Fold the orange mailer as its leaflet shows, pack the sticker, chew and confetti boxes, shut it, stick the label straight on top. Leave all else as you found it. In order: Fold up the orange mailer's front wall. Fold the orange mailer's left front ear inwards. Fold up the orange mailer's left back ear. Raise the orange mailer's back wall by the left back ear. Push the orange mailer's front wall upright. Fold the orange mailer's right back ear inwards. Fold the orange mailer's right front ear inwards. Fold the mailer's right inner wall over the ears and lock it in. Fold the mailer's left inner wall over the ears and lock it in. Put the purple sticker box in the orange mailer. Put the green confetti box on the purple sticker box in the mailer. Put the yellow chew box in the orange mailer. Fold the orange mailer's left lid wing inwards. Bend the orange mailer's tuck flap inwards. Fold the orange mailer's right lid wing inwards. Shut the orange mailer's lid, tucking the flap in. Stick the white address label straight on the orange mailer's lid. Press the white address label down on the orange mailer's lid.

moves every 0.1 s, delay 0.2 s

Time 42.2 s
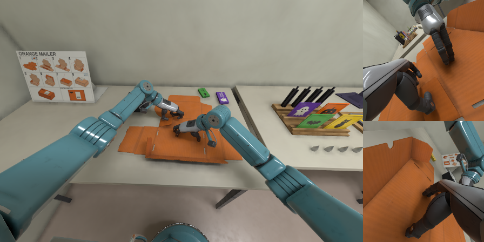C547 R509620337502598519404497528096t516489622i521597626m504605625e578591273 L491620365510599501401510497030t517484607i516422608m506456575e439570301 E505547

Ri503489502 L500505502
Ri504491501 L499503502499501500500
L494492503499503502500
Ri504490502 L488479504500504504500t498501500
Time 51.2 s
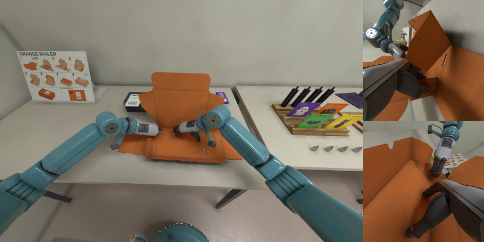C547 R509620337502598519404497527096t515489622i521597626m504605625e578591274 L470614342506578562400500510000t514461624i522449626m505448625e396587266 E505547

hold
hold
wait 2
R503506498t504507502i503489502m500497500
R503490498t504508502i503490502m500498500
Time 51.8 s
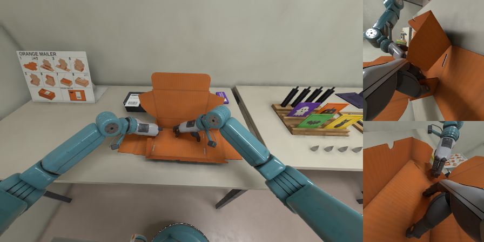C547 R509620337502598519404497527096t515489622i521597626m504605625e578591274 L470614342506578562400500510000t514461624i522449625m505449625e396587266 E505547

R501476496t502501500i503493501m500502500
R500466491t498495500i500506499 Lt509479491
R499466480i498515497
R498469469t497495499i498514497
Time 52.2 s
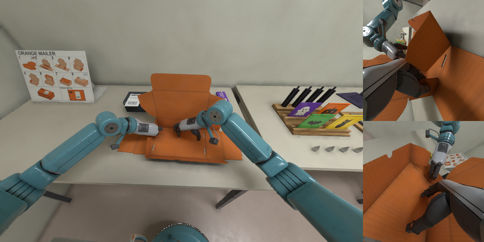C547 R509613334504599517404500527088t519494624i524589628m504605625e578589275 L470614342506578562400500510000t515461624i522449625m505448625e396587265 E505547

R498473459498500500500
R498478452497499501500
R498487449495499501500
R498496448492499501500
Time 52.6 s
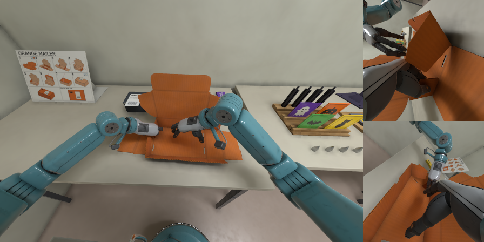C547 R509600319504599516404500527096t515488623i522605625m504606625e581588275 L470615342506578562400500510000t515461624i522449626m505448625e396587266 E505547

R498503447490498502500
R498508449490497502500
R498517463493498502500
R499527480496499501500
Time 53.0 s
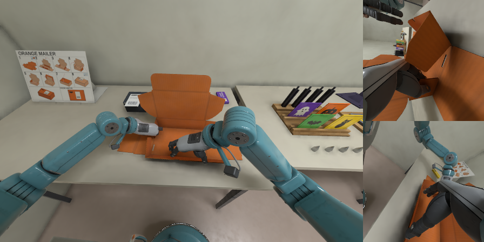C547 R508598299502600507403500525096t515488623i522605625m504606625e583593270 L470615342506578562400500510000t515461624i522449626m505448625e396587266 E505547

R500540494 Lt510479491
R500547503498500500500
R500532508499500500500
R501510513 L499506501500500501500
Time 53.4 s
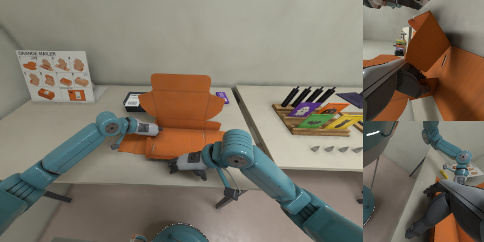C547 R508612288500600500403500523096t515488623i522605625m504606625e586598260 L470615342506578562400500510000t515461624i522449626m505448625e396587266 E505547

R501491519 L499506500503499500500
R501482525e492492519 L499506499507499500500
R501482526 L499506498512498499500
R501486523 L499506497515498499500
